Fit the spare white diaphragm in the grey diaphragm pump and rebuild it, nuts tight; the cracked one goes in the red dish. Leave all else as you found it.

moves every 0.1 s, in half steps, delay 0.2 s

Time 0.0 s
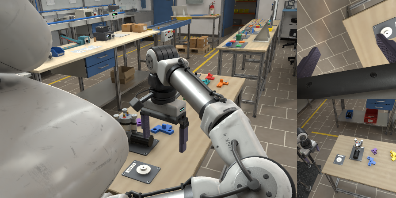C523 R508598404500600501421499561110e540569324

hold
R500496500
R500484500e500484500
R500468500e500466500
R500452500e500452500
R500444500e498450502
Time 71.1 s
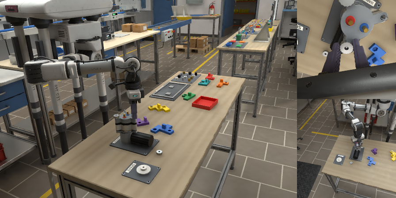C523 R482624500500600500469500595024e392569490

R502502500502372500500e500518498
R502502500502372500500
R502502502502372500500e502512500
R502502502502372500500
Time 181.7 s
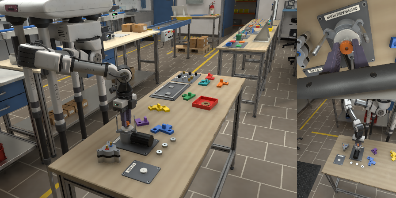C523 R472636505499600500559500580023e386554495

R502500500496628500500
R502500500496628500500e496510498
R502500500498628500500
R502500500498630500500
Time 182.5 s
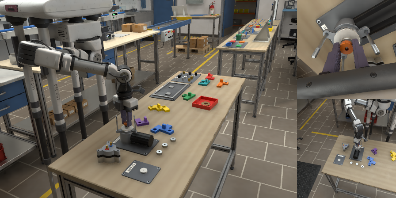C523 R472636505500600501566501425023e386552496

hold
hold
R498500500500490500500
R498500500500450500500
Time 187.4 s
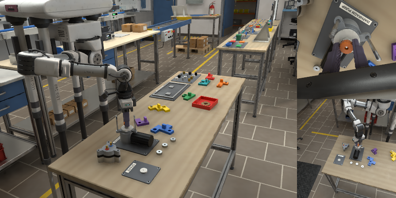C523 R472636504500600499485501599023e384562494

R502500502498628500500
R502500502498628500500e504480502
R502500502498630498500
R502500502500630498500e502482504
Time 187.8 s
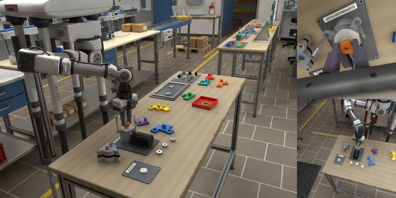C523 R472636505499600500568501573023e385559495

R502500502500628498500
R502500502500628500500e504482502
R502500502498630500500
R502500502498630498500e504478506
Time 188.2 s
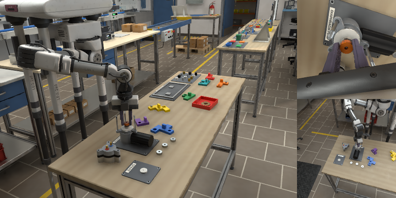C523 R472636505499600500600501493023e385555495

R502500502498620498510
R502500502500580498508
hold
hold
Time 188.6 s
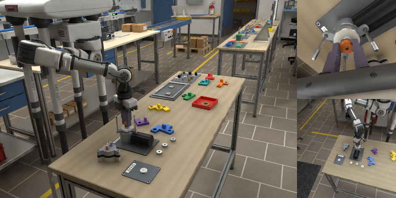C523 R472636504500600501560501420023e386552496

R500500500500492500500
R500500498500450500500e500504498
R500500498500404500500
R500500500500378500500e498516496
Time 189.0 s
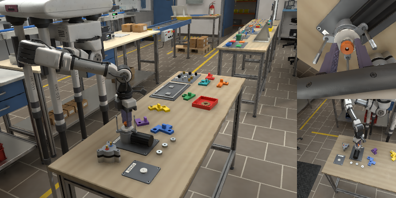C523 R472636505500600501559501419031e386552496

R498500500502374500500
R500500500502372500500e498516498
R500500500500372502500
R500500500500372500500
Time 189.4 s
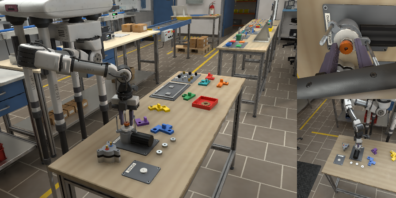C523 R472636505500600501599500489031e385555495

R500500500502372500500e496514498
R500502500502372500500
R500500500500372502500e500512496
R500500500500372500500e498514498
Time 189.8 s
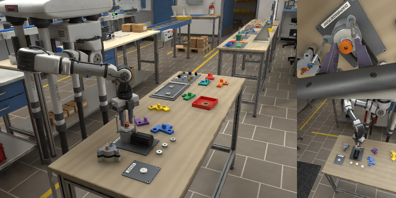C523 R472636505500600500570500571031e385558495

R500500500500372500500
R500500500502372500500e498510500
R500500500502372502500
R500500500500372500500e498510500
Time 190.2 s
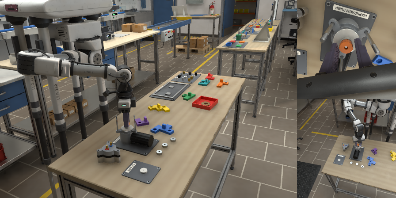C523 R472636505500600499488501599031e384561494

R500500500500372500500
R500500500500372500500e498508500
R500500500502372500500
R500500500502372500500e498510500
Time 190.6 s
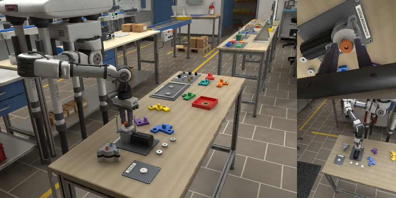C523 R472636505500600499415501552031e383563494

R500500500500372500500
R500500500500372500500e500506500
R500500500500372500500
R500500500502372500500e500506500
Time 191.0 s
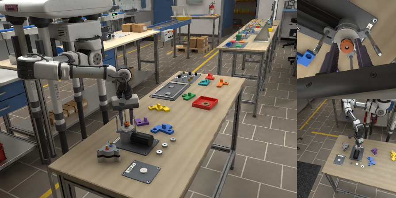C523 R472636505501600500406501466031e383566494

R500500500502380500489
R500500500500422500500
R500500500500468500500
R500500500
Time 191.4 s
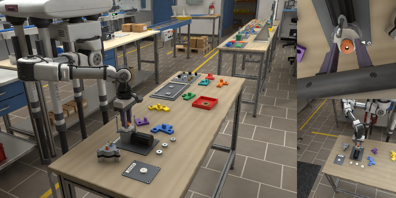C523 R472636505501600501463501407031e383567494

hold
R500500502500500500500
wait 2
R502500502500550500500e502490500
R502500502498600500500
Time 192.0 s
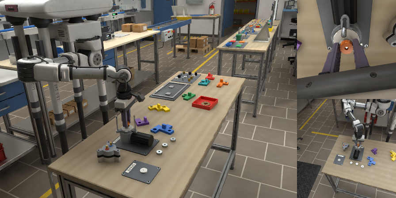C523 R472636504501600501470501405024e383568494

R502500502498628500500
R502500502498630500500e502488500
R502500502500630500500
R502500502500630500500e504486500
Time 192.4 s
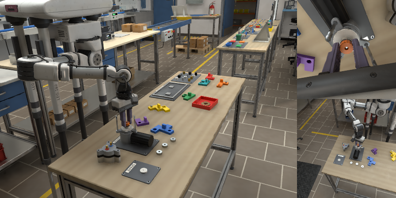C523 R472636504501600500425500434024e383567494

R502500502498630498500
R502500502498630500500e504490498
R502500502500630498500e504490500
R502500502500630498500
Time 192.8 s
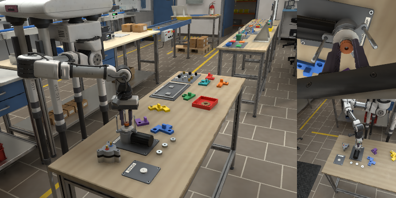C523 R472636504500600499402500518024e383564494

R502500502500630498500e504488502
R502500502498630500500
R502500502498630500500e506486500
R502500502498630498500
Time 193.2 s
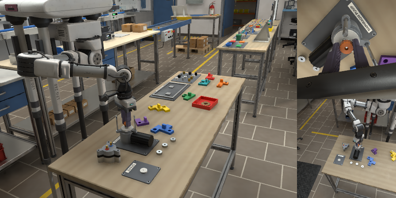C523 R472637504500600500453500588024e384562494

R502500502498630498500e504486502
R502500502498630498500
R502500502500630500500e506482502
R502500502500630500500
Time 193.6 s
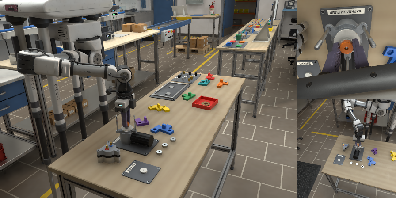C523 R472637505499600500540501592024e384560495

R502500502498630500500e506480502
R502500502498630500500
R502500502498630500500e504480502
R502500502500630498500
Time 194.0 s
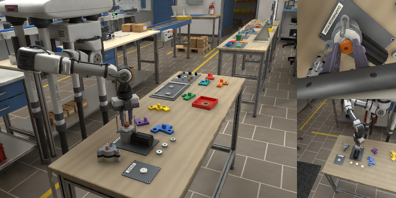C523 R472637505499600500596501526024e385557495

R502500502500630498500e502482504
R502500502500622498510
R502500502500580500507
R502500502500534500500
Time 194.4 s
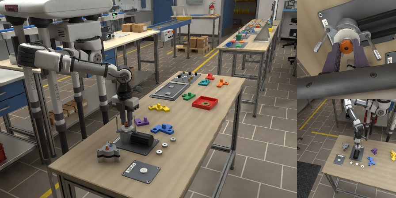C523 R472637505500600501581501441024e386554496

hold
R500500500500494500500e500494502
R498500498500450500500e498502500
R498500498500404500500
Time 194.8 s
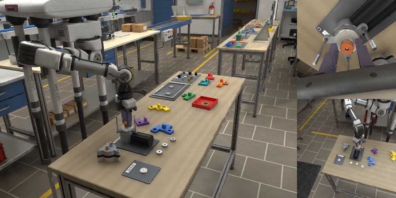C523 R473637505500600501555501416034e386553496

R500500500500378500500e496518496
R500502500502374500500
R500500500502372500500e498514498
R500500500502372500500
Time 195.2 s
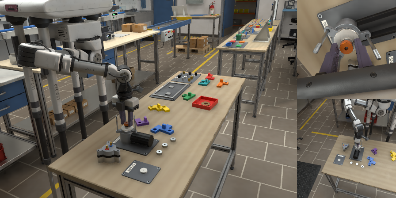C523 R472637505500600500590501457031e386555495

R500500500500372500500e498512498
R500500500500372500500
R500500500500372500500e498514498
R500500500502372502500
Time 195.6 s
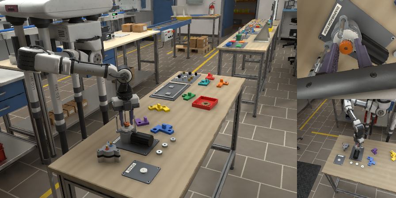C523 R472637505500600500590500544031e385558495

R500500500502372502500e500508498
R500500500500372500500
R500500500500372500500e496510500
R500500500500372500500
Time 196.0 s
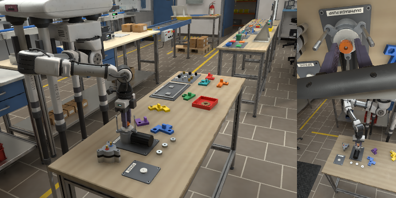C523 R472637505499600500522500598031e385561494

R502500500502372500500e498506500
R500500500502372500500
R500500500500372502500
R500500500500372500500e498508500
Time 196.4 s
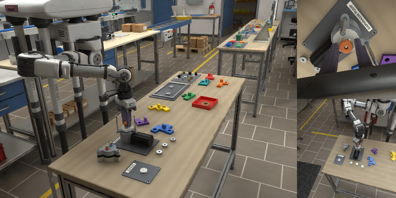C523 R472637505500600499437501578031e383563494

R500500500502372500500
R500500500502372500500
R500500500500372500500e500508500
R500500500500372500500
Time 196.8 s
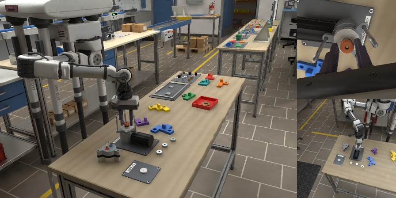C523 R472637505501600500400501499031e383565494

R500500500500372500500e500504500
R500500500502380500489
R500500500500420500500
hold
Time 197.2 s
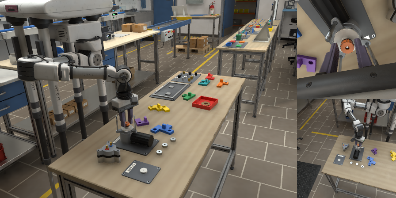C523 R472637505501600500438501421031e383567494

R502500502500494500500
hold
hold
R502500502500550500500e500490500
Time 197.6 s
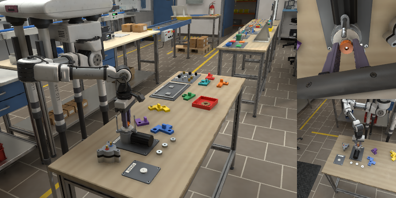C523 R472637504500600500470500405024e383568494

R502500502500600500500
R502500502498628500500
R502500502498630500500e502488500
R502500502498630500500
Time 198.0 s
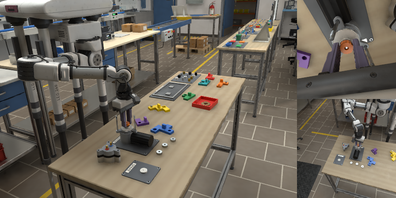C523 R472637504500600500425500434024e383567494

R502500502498630500500
R502500502498632498500e502490500
R502500502498632498500
R502500502500630498500e504488500
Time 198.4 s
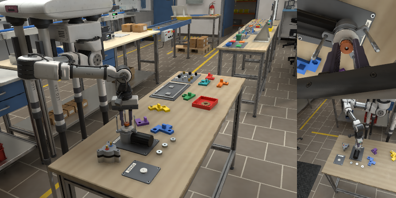C523 R472637504500600499400500506024e383566494

R502500502500630498500
R502500502498630498500e504484502
R502500502498630498500
R502500502498630500500e506486500
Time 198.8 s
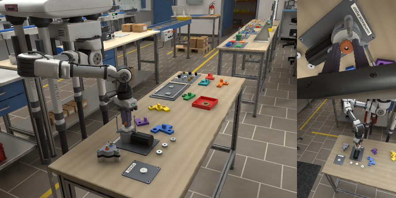C523 R472637504500600500443500582024e384563494

R502500502498630500500
R502500502498630498500e506482502
R502500502498630498500
R502500502498632498500e504484502
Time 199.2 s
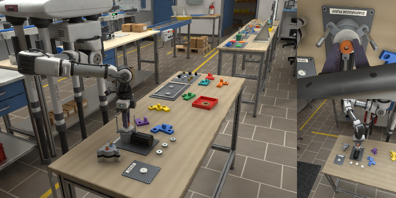C523 R472637505499600500529501596024e384561494

R502500502498632500500
R502500502498630500500e504486500
R502500502500630500500e504484502
R502500502500630498500
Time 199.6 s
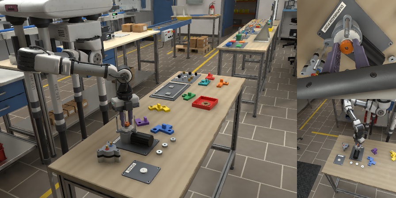C523 R472637505499600500593501537024e385558495

R502500502498630498500e504482504
R502500502498630500500
R502500502498622500510e504478504
R502500502500580498506
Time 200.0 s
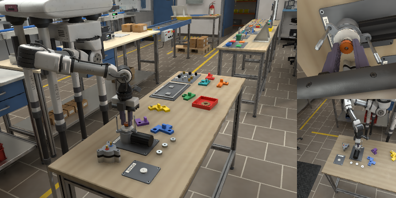C523 R472637505499600500581501441024e386554495

R502500502500534498500
hold
R502500502500502500500
hold
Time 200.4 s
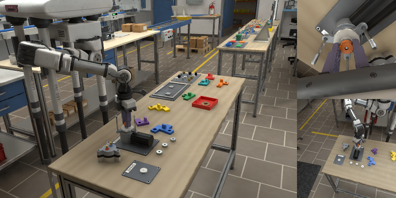C523 R472637505500600501555501417031e386553496

R498500498500492500500
R498500498500450500500
R500500500500404500500e498510498
R500500500502378500500
